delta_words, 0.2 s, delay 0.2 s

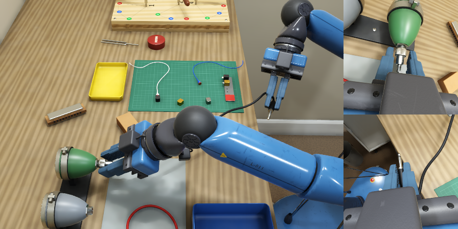R 239 627 680, -28 64 -71, -93 0 36, 11. L -128 637 508, -76 63 14, 3 -18 98, 27. Base. Camera 709, 0 70 72, 100 0 0

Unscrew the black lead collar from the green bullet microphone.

R right 0 tipaway 0 close 11 L near 1 tipnear 48 tipleft 1 B500500500
